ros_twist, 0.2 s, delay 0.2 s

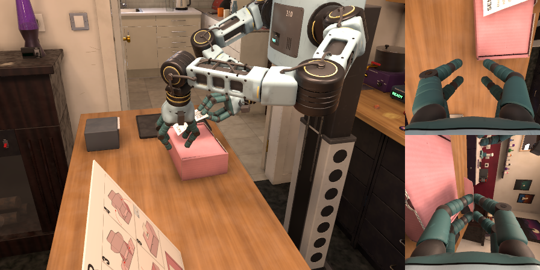R 379 31 158, 96 7 -26, 26 2 97, 0, tips 19 -4 131, 19 7 131, -19 6 131, -19 -5 130. L 494 185 150, 0 -26 -97, -100 0 0, 35, tips 18 26 131, 19 -25 131, -19 -25 131, -19 25 131. Base. Camera 624 973 570, -22 -86 -45, -97 24 1

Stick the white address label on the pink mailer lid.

right_twist: {linear: {x: -0.001, y: -0.004, z: -0.081}, angular: {x: -0.04, y: 0.08, z: -0.03}}
right_gripper: {position: 0.000}
right_thumb: {thumb_x: 0.000, thumb_y: 0.000, thumb_z: 0.000}
right_index: {index_x: 0.000, index_y: 0.000, index_z: 0.000}
right_middle: {middle_x: 0.000, middle_y: 0.000, middle_z: 0.000}
right_ring: {ring_x: 0.000, ring_y: 0.000, ring_z: 0.000}
left_twist: {linear: {x: -0.011, y: -0.152, z: -0.016}, angular: {x: 0.28, y: 0.02, z: 0.07}}
left_gripper: {position: 0.034}
left_thumb: {thumb_x: 0.000, thumb_y: 0.000, thumb_z: 0.000}
left_index: {index_x: 0.000, index_y: 0.000, index_z: 0.000}
left_middle: {middle_x: 0.000, middle_y: 0.000, middle_z: 0.000}
left_ring: {ring_x: 0.000, ring_y: 0.000, ring_z: 0.000}
cmd_vel: {linear: {x: 0.000, y: 0.000}, angular: {z: 0.00}}
